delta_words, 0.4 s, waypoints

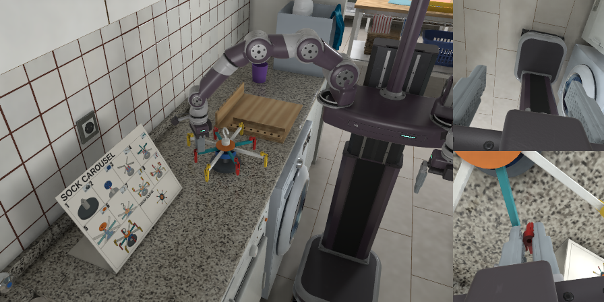R -101 843 1164, 0 100 0, 35 0 -94, 14. L 587 691 746, 0 100 0, -92 0 39, 94. Base. Camera 971, 0 59 80, 100 0 0

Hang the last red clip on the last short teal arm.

R left 4 down 5 away 17 tipaway 0 close 14 L away 1 B500500500
